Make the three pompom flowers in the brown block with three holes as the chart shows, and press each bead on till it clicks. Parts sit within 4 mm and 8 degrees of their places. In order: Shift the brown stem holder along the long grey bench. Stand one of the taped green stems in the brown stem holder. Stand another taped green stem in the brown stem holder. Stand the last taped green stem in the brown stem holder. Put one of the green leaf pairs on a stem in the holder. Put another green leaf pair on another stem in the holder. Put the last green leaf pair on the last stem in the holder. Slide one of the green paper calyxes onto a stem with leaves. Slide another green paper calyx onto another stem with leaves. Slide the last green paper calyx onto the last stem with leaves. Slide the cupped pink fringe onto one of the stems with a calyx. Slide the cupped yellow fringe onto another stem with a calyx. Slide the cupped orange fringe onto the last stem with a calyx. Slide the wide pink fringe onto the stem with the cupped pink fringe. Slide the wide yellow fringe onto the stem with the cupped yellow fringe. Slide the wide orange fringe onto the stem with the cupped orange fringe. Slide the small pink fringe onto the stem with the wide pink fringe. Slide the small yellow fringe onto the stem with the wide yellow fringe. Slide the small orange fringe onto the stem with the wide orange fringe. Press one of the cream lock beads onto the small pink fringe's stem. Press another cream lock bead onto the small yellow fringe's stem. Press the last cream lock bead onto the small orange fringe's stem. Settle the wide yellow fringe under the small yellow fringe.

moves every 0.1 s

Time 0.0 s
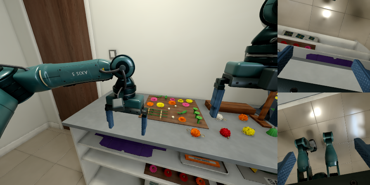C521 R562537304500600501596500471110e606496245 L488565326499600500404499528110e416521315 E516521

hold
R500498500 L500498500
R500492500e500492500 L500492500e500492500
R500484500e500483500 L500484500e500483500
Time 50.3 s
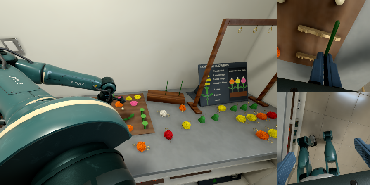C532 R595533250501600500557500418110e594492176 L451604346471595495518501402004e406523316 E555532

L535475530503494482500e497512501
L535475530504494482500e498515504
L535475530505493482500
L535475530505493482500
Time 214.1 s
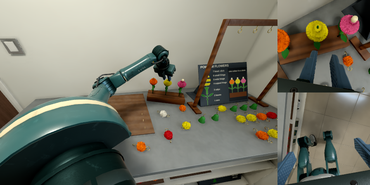C532 R595533250500600500557500418110e594492176 L542573403537581545577500436025e458559354 E555532

L448507481499508500500
L448510481500508500500
L449514481500508501500
L451518481499508501500
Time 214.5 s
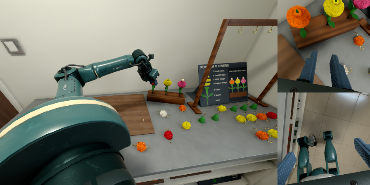C532 R595533250500600500557500418110e594492176 L520577395541581541569501428025e429542344 E555532

L453522482499508500500
L453525484499507500500e471454462
L454526484500506500500e477472466
L454527484500507500500
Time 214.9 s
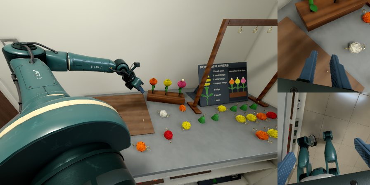C532 R595533250501600500557500418110e594492176 L501587388545582535561500421025e416521329 E555532

L454527484500507500500
L454528485500507500500
L454528484500507500500
L454528484500507501500
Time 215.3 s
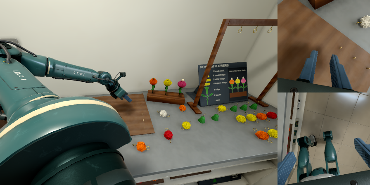C532 R595533250500600500557500418110e594492176 L482598381549581531553500415025e408519317 E555532

L454527484500507501500
L457526485500507501500
L466521488500505501500
L478514492500504501500
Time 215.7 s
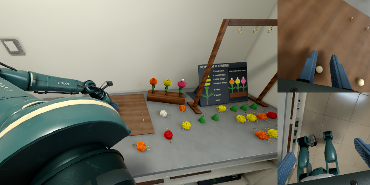C532 R595533250501600500557500418110e594492176 L465609375552581526545500411025e401526306 E555532

L488507496
hold
hold
hold
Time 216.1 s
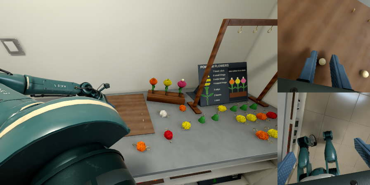C532 R595533250501600500557500418110e594492176 L461610373552582525544500410025e399528304 E555532

L501507500
L502515499
L502520499
L501520499
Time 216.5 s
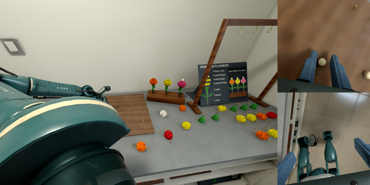C532 R595533250501600500557500418110e594492176 L462616373552582525544500410025e400530307 E555532

L500518499500499501500e500508505
L500514499e501507505
L500507500e500503502
Le501500502
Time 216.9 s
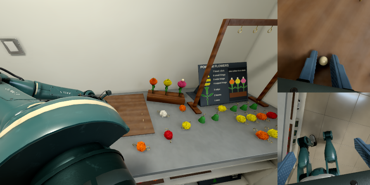C532 R595533250501600500557500418110e594492176 L462622373551582525544500410025e400532309 E555532

L500500500
L500500500500501500475
hold
L500500500500500500500
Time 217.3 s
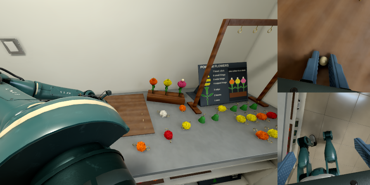C532 R595533250501600500557500418110e594492176 L462622373551582525544500410016e400532309 E555532

hold
hold
hold
L501490500
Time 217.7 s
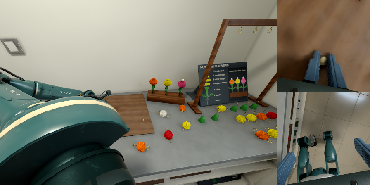C532 R595533250501600500557500418110e594492176 L462621373551582525544500410015e400532309 E555532

L504479502
L515471508
L528468515
L537467520
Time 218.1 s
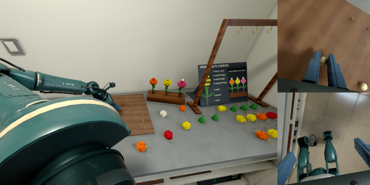C532 R595533250501600500557500418110e594492176 L470609377551582525544500410015e402527311 E555532

L539468521
L539468521500500499500e513500523
L540468521
L540467522
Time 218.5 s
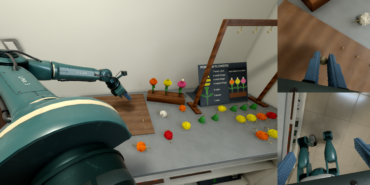C532 R595533250501600500557500418110e594492176 L487595386551582525544500410015e408526321 E555532

L540468522
L540468522
L540469522
L541472523
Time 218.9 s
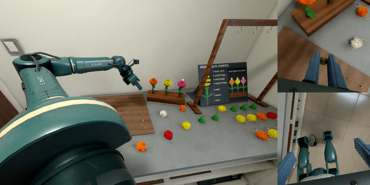C532 R595534250501600500557500418110e594492176 L503582396551582525544500410015e417531333 E555532

L543476524
L545481525
L547486526
L548491526
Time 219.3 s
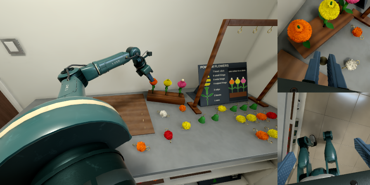C532 R595533250501600500557500418110e594492176 L522575407551582525544500410015e434547347 E555532

L548495527e560524523
L548498527
L546498525
L537500519
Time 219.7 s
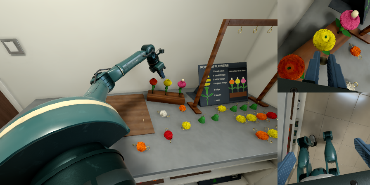C532 R595533250501600500557500418110e594492176 L542574417551582524544499410015e460554355 E555532

L525500514
L511500508
hold
hold
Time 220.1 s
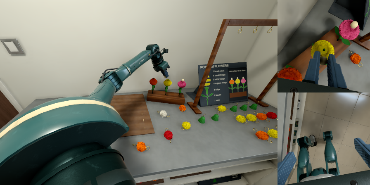C532 R595533250501600500557500418110e594492176 L546574420551582525544500410015e469554356 E555532

hold
hold
L508500504
L515501507500501499500
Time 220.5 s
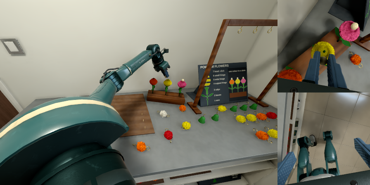C532 R595533250501600500557500418110e594492176 L548574421551582525544500410015e470554356 E555532

L517505507
L511509505
L505510503
L502509501
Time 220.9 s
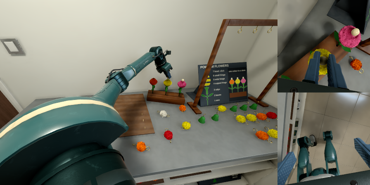C532 R595533250501600500557500418110e594492176 L552578423552582525544500410015e476554356 E555532

L501507501
L501505501
L501506501
L501508500
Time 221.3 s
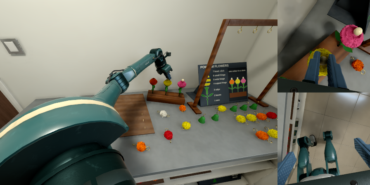C532 R595533250501600500557500418110e594492176 L553580423552582525543500410015e476555356 E555532

L500509500
L499512500
L499513501
L499512501
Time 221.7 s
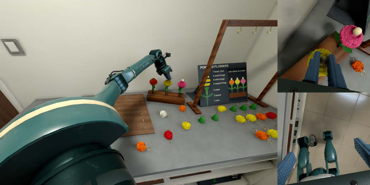C532 R595534250501600501557500418110e594492176 L553580423553580526543500410015e475556356 E555532

hold
hold
L499506501
L499502501499500502510
L500501501
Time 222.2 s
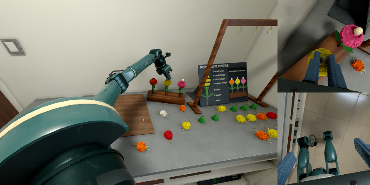C532 R595534250501600500557500418110e594492176 L553580423552581525543500410019e475555356 E555532

L500501500499500501500
hold
L500497499
L497491499
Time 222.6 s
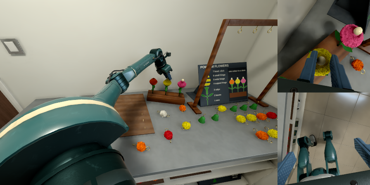C532 R595533250501600500557500418110e594492176 L553580423552582525543500410025e476555355 E555532

L492484496
L480482485500501500500
L469486474500503500500
L461493467500504500500
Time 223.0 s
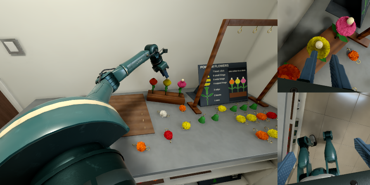C532 R595533250501600500557500418110e594492176 L543573416552582524541500409025e465554356 E555532

L460498464500505500500
L460502462499505500500
L460505461499505500503
L461509461499505500500
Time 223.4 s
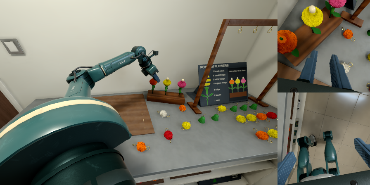C532 R595533250500600500557500418110e594492176 L527574400554582521536500407028e440550350 E555532

L462512462499505500500
L462517463499505500500
L463521465499505500500e461462465
L463524465499504500500
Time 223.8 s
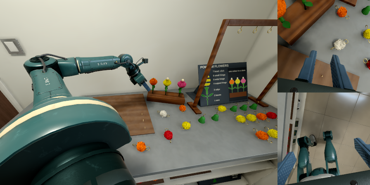C532 R595533250500600500557500418110e594492176 L511582385555582517529500404028e420533336 E555532

L464525466500504500500
L465526467500504501500
L465527467500504500500
L465526467499504500500
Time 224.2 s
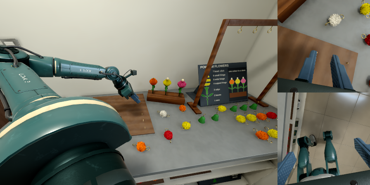C532 R595533250501600500557500418110e594492176 L496593370556581514524500403028e410523322 E555532

L465526467499504500500
L465526467500505501500
L465526467500505501500e483503468
L466526468500504500500
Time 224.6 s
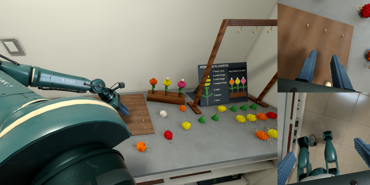C532 R595534250501600500557500418110e594492176 L482603356557582510517500402028e403522309 E555532

L468525470500504500500
L474520476
L482513483499502501500
L491506492
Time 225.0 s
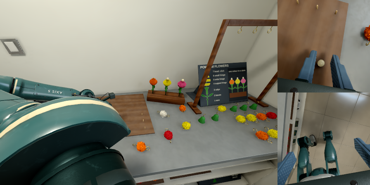C532 R595534250501600500557500418110e594492176 L472611347557582508514500401028e398524298 E555532

L497502498
hold
hold
L500507500501500500500
L500515500
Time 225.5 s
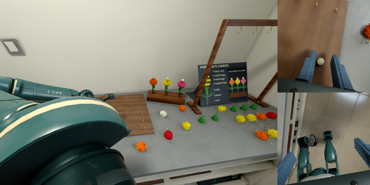C532 R595534250501600500557500418110e594492176 L472612347557582508514500401028e398525298 E555532

L501520501
L501520501500500501500
L500518500
L499514500
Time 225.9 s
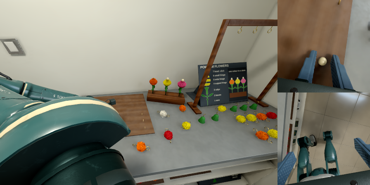C532 R595534250501600500557500418110e594492176 L472620347556582508514500401028e399527303 E555532

L500508500
hold
hold
L500499500500500500472
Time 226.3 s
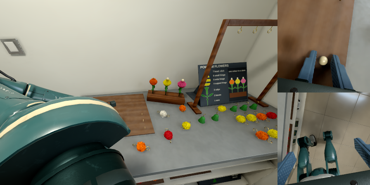C532 R595534250501600500557500418110e594492176 L472622347556582508514500401028e399528304 E555532

hold
L500500500
hold
hold
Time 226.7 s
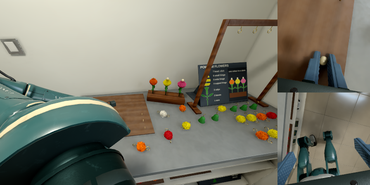C532 R595534250501600500557500418110e594492176 L472622347557582508514500401015e399528304 E555532

hold
L501489501
L503478504
L511470516500498500500e502492500
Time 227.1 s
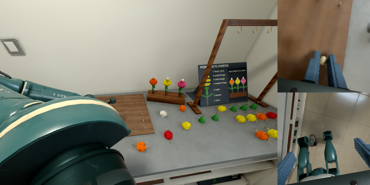C532 R595534250501600500557500418110e594492176 L473616349556582508514500401015e399526303 E555532

L520468530500496499500
L525468539500496500500
L527468542500495500500
L528468541500495499500
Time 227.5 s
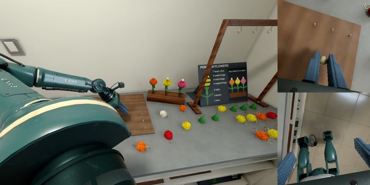C532 R595534250501600500557500418110e594492176 L483602365555582512521500402015e403524311 E555532

L528468541500495499500
L527469541500495500500
L527468542500495500500
L527468541501495499500e518514529
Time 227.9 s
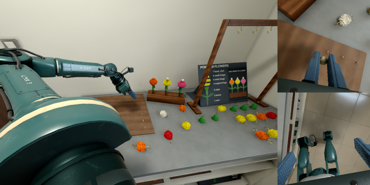C532 R595534250501600500557500418110e594492176 L495589382555582515527500404015e410526323 E555532

L527469541501495499500e520519530
L527471542500495500500
L528473544500495500500
L529479546501495500500
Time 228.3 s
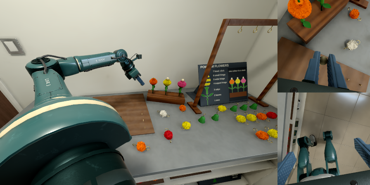C532 R595533250501600500557500418110e594492176 L506577400554582519534500406015e420535337 E555532

L530486548501494500500
L531493549501494500500
L530498547501494500500
L525500537501495500500
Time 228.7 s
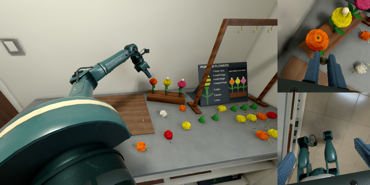C532 R595533250501600500557500418110e594492176 L519574420552582523542499409015e442551350 E555532

L518499526
L509499513
hold
hold
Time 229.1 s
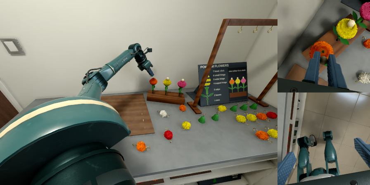C532 R595533250501600500557500418110e594492176 L522574424552582525543500410015e452553354 E555532

hold
L506500504500499500500
L512501507
L513505506
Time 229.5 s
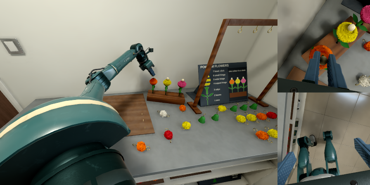C532 R595533250501600500557500418110e594492176 L525574426552582525544500410015e455553354 E555532

L509508504
L504509502501499500500
L502510501
L502507500
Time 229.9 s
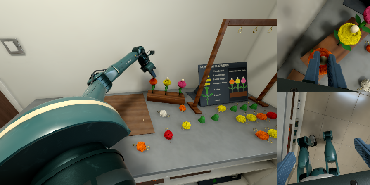C532 R595533250501600500557500418110e594492176 L527578427551582526545501411015e457555354 E555532

L504504499
hold
L502502500
L500504500
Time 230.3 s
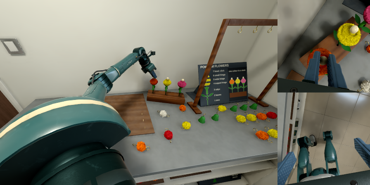C532 R595533250501600500557500418110e594492176 L528579427551582526545501411015e457555354 E555532

L500507500
L499509500
L499512500
hold
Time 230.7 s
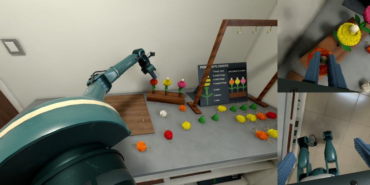C532 R595533250501600501557500418110e594492176 L528580427553581527545501411015e456556355 E555532

L500512501
hold
hold
L500506501
L500502501498500502510
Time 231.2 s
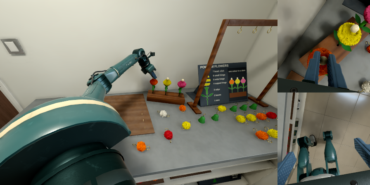C532 R595533250501600501557500418110e594492176 L528580427552581527545501411015e456556354 E555532

L500501501
hold
hold
L500497499
